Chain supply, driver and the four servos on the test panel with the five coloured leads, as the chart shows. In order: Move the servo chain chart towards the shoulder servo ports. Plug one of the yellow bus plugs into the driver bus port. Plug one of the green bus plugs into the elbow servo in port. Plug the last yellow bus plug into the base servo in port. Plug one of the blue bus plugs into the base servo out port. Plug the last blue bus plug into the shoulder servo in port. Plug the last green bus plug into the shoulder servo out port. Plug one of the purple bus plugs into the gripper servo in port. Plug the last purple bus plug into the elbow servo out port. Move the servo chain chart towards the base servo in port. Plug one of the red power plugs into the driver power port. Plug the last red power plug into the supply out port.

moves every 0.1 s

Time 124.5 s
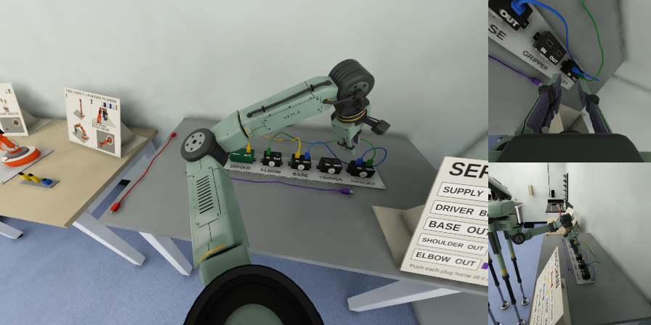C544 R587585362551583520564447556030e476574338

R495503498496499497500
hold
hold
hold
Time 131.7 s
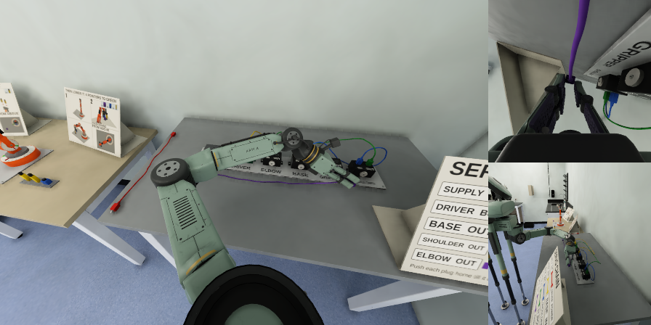C544 R590609347584545470519527594015e455588329

R499484500513511509500
R499482500513511509500
R499482501512511509500
R499481501512511509500
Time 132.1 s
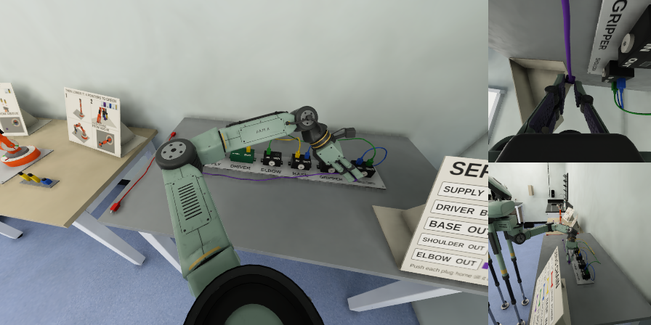C544 R589601347571562468532512594015e462574333

R500480501512511508500
R499481501513511508500e517468503
R499482501513511509500
R499481500513511509500
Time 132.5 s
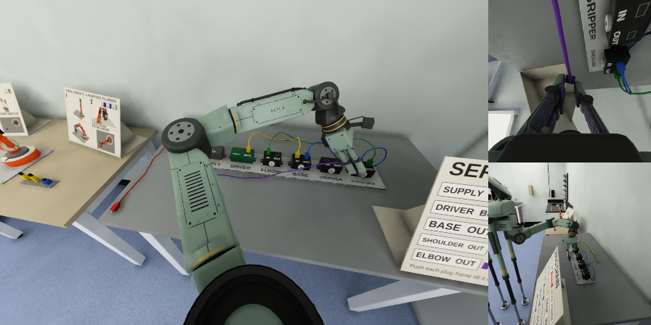C544 R588593347557576470547500588015e470561334

R499481501512511508500
R498480502512511508500
R498481502512511509500
R498482503513511509500e520486501
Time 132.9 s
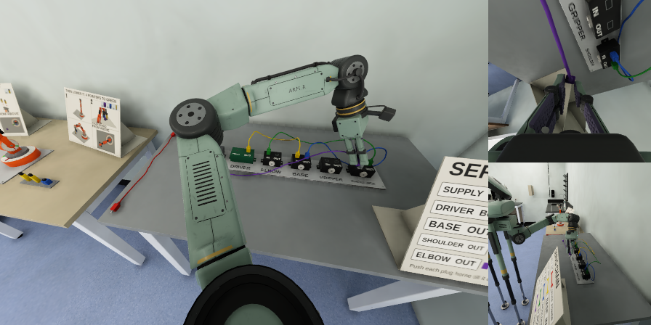C544 R588585348542588477562491578015e478550334

R498487507513511509500e520491502
R497495512512511509500e519496503
R496504514512511509500e517502505
R496512515513511508500e513502504
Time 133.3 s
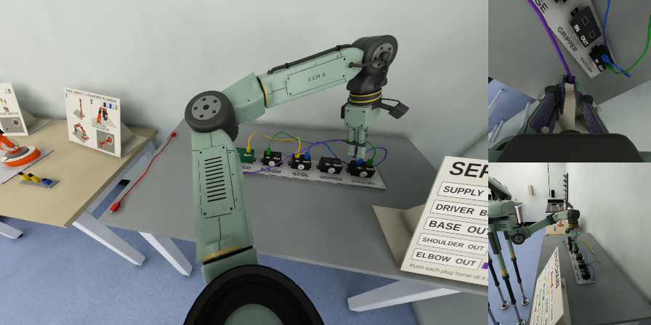C544 R586582352527595488575486564015e486549336

R497516514513511508500
R498516513513511509500
R498516512513511509500
R498516513513511509500
